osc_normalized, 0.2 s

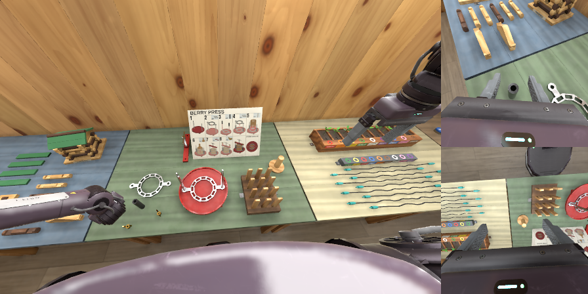R 353 -440 473, 0 0 -100, 0 100 0, 110. L 386 483 115, 39 65 -65, 86 -52 0, 55. Base. Camera 130 -8 777, 61 -6 -79, -10 -99 0

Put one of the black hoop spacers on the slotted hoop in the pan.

[-0.002, -0.001, 0.000, 0.000, 0.000, 0.000, -1.00, -0.003, -0.007, -0.048, 0.000, 0.000, 0.000, 0.01, 0.000, 0.000, 0.000]
